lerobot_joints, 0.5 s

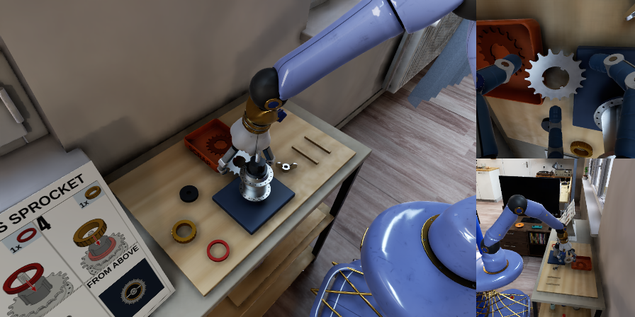R joints 23 33 36 109 -43 36 -93, 557 23 50, 25 -7 -97, -64 73 -22, 88, tips 0 -52 147, 45 25 146, -45 26 147. Torso joints 405. Camera 311 477 635, 32 -58 -75, -86 -51 2
{"j1.pos": 22.8, "j2.pos": 32.7, "j3.pos": 35.7, "j4.pos": 109.1, "j5.pos": -42.7, "j6.pos": 36.5, "j7.pos": -92.7, "grip.pos": 62, "thumb_x.pos": 0.0, "thumb_y.pos": -51.8, "thumb_z.pos": 147.0, "index_x.pos": 45.1, "index_y.pos": 25.0, "index_z.pos": 146.4, "middle_x.pos": -45.3, "middle_y.pos": 25.8, "middle_z.pos": 146.7, "t1.pos": 404.7}

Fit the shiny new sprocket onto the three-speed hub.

{"j1.pos": 22.7, "j2.pos": 32.7, "j3.pos": 35.3, "j4.pos": 109.4, "j5.pos": -43.2, "j6.pos": 35.7, "j7.pos": -92.2, "grip.pos": 50, "thumb_x.pos": 0.0, "thumb_y.pos": -42.2, "thumb_z.pos": 147.0, "index_x.pos": 37.8, "index_y.pos": 22.0, "index_z.pos": 147.1, "middle_x.pos": -37.5, "middle_y.pos": 21.8, "middle_z.pos": 146.8, "t1.pos": 404.4}
